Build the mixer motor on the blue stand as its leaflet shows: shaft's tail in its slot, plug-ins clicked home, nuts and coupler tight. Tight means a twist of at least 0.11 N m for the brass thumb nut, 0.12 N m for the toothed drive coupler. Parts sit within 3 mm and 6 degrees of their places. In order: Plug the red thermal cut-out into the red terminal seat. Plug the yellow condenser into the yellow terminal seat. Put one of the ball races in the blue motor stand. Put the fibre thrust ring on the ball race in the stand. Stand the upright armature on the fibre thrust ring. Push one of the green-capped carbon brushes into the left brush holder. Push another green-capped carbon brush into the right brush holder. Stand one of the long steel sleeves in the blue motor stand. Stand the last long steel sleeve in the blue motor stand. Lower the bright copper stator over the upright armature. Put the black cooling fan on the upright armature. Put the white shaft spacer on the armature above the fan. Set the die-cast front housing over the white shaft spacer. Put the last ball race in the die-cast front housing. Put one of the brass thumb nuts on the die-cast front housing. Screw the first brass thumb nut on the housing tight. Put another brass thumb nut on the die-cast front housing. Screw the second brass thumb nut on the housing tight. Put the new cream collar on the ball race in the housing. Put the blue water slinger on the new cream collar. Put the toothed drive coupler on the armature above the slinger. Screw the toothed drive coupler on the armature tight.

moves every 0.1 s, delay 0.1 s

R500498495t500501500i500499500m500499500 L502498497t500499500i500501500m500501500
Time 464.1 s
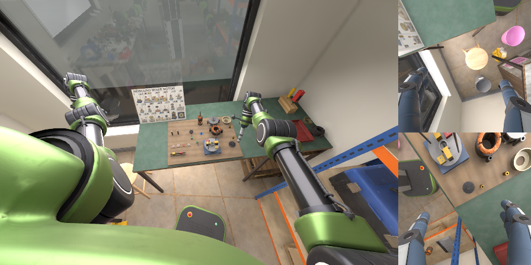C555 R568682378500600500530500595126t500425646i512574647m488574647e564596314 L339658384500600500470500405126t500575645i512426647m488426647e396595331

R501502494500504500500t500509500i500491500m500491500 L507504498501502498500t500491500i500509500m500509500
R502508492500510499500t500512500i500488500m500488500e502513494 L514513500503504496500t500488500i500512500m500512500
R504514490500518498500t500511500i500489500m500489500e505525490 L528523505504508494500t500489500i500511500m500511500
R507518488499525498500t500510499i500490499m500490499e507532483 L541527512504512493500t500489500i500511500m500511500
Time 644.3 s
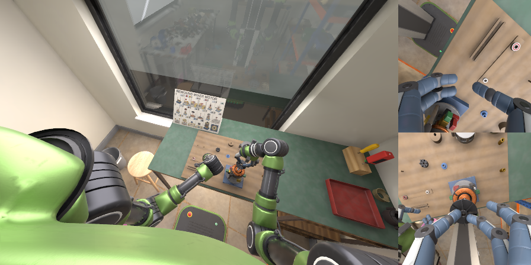C555 R558673321501600500591499458027t500485646i512548647m488510647e556657238 L512710325501600497479503598024t500521629i512480630m488480630e445657259

R500500499
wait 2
R500504499
R501508499499500500500
R501509499
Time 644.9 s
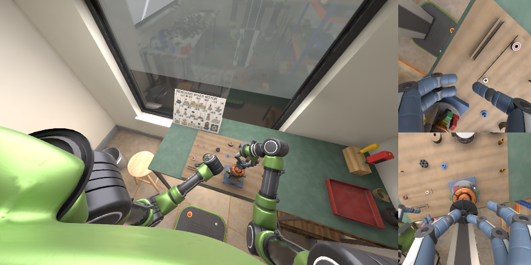C555 R559674321501600500591499458027t500485646i512548647m488510647e556657238 L512710325501600497479503598024t500521629i512480630m488480630e445657259

R500507499
R500506499
R499505498
R499505498
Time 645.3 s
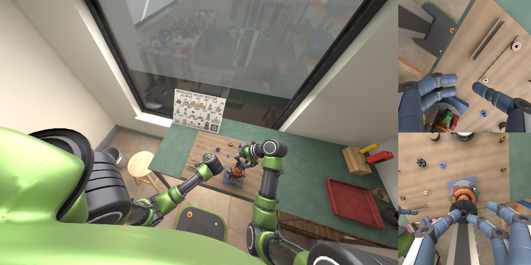C555 R559677321501600499591499458027t500485646i512548647m488510647e556657237 L512710325501600497479503598024t500521629i512480630m488480630e445657259

R499504499
hold
hold
hold
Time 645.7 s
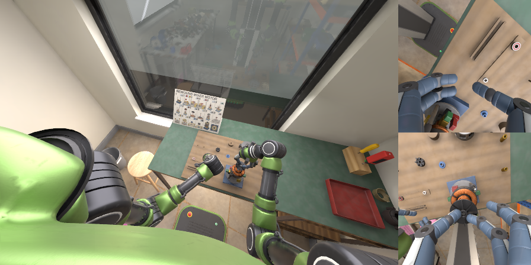C555 R559678321501600499591499458027t500485646i512548647m488510647e555657237 L512710325501600497479503598024t500521629i512480630m488480630e445657259

hold
R500511498
R499522498
R499528498
R499525499
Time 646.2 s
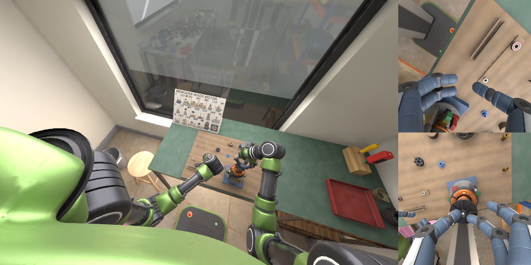C555 R559682320501600499591499458027t500485646i512548647m488510647e555657235 L512710325501600497479503598024t500521629i512480630m488480630e445657259

R499520499
R499515499
R499510500
R500506499
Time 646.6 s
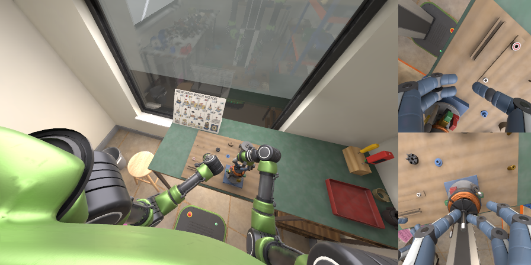C555 R559689320501600499591499458027t500485646i512548647m488510647e554657233 L512710325501600497479503598024t500521629i512480630m488480630e445657259

R500503499
hold
hold
hold
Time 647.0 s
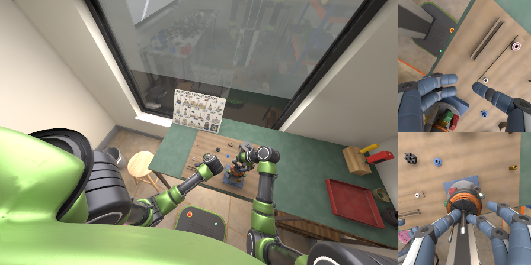C555 R559691320501600499591499458027t500485646i512548647m488510647e554657232 L512710325501600497479503598024t500521629i512480630m488480630e445657259

hold
R499500499t500494500m500504500
Rt500495499m500504499
hold
Rt500497500m500505500
Rt500499500m500505501
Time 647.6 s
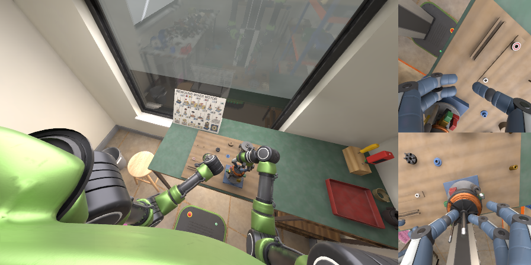C555 R559691320501600499591499458033t500481645i512548647m488513646e554657232 L512710325501600497479503598024t500521629i512480630m488480630e445657259

Rt500501500
hold
hold
hold
R500495499t500484500i500487500m500517500
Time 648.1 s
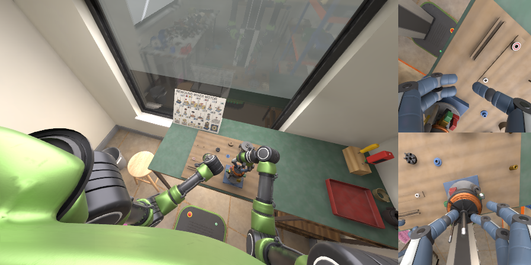C555 R559691320501600499591499458035t500481645i512548647m488518647e554657232 L512710325501600497479503598024t500521629i512480630m488480630e445657259

R500490499t500475500i500495500m500525500
R500483500t500470500i500506500m500530500
R499477499t500472500i500518500m500528500
R499467499
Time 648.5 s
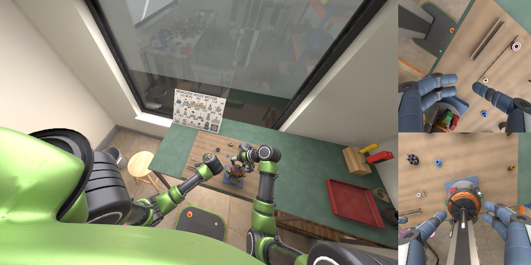C555 R559688321501600499591499458074t500454646i512546647m488544647e555657233 L512710325501600497479503598024t500521629i512480630m488480630e445657259

R501461501500501500500
R513467512500507500500m500504499
R527479524500513500500
R538497533499518500500
